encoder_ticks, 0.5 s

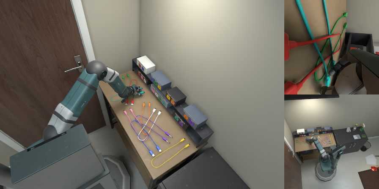R joints 67 53 105 -35 -62, 289 -600 13, -29 -69 -67, 92 -38 -1, 18, tips 15 24 124, 15 71 125, 6 43 75. Torso joints 619. Base. Camera -414 -138 977, 54 -36 -76, -53 -85 3
2811,2646,3245,1646,1345,18,15,24,124,15,71,125,6,43,75,619,0,0,2048

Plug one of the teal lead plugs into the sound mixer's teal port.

2811,2646,3246,1645,1345,12,15,28,124,15,66,125,6,43,74,619,0,0,2048
